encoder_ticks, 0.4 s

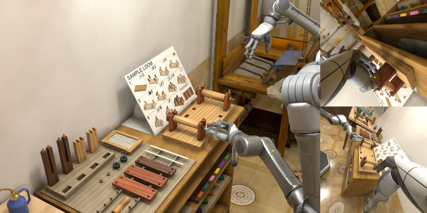R joints 48 50 -20 96 94 -93 -39, 648 -271 1002, 0 0 -100, 13 99 0, 104, tips 9 -10 133, 26 112 135, 6 113 135, -10 43 72. L joints -26 7 -26 128 -16 -22 -89, 479 203 841, 93 38 -2, -36 90 26, 20, tips 15 -32 134, 25 -68 136, 7 -68 135, -11 -46 61. Torso joints 708. Base. Camera -424 1069 1678, 71 -49 -51, -58 -82 -2
2597,2622,1826,3136,3123,992,1603,104,9,-10,133,26,112,135,6,113,135,-10,43,72,1751,2130,1749,3503,1870,1795,1030,20,15,-32,134,25,-68,136,7,-68,135,-11,-46,61,708,0,0,2048

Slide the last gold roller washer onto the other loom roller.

2597,2623,1826,3136,3123,992,1603,104,9,-10,133,26,112,135,7,113,135,-10,43,71,1762,2134,1754,3499,1875,1790,1034,5,16,-40,132,24,-63,135,7,-66,134,-11,-46,61,708,0,0,2048
